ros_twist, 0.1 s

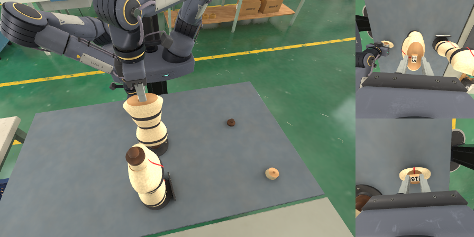R 316 -105 43, 0 0 -100, -99 13 0, 25. L 524 -38 344, 0 0 -100, 100 3 0, 34. Base. Camera 884 14 691, -58 9 -81, 17 99 -2

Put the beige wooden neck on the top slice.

right_twist: {linear: {x: 0.018, y: 0.009, z: 0.131}, angular: {x: 0.00, y: 0.00, z: -0.27}}
right_gripper: {position: 0.000}
left_twist: {linear: {x: 0.032, y: 0.201, z: 0.009}, angular: {x: 0.01, y: 0.05, z: 0.49}}
left_gripper: {position: 0.061}
cmd_vel: {linear: {x: 0.000, y: 0.000}, angular: {z: 0.00}}
